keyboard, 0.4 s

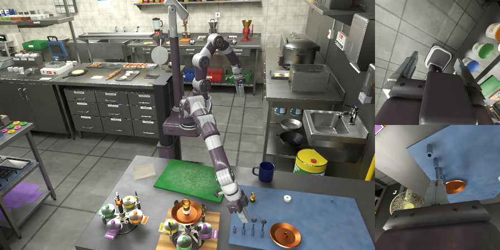R 203 932 794, 38 91 -19, 42 1 91, 5. L 363 807 1864, 15 98 -15, 10 -16 -98, 94. Base. Camera 1041, -2 50 87, 100 5 0

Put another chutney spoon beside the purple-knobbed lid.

R> a3 r39 w9 e1 x5
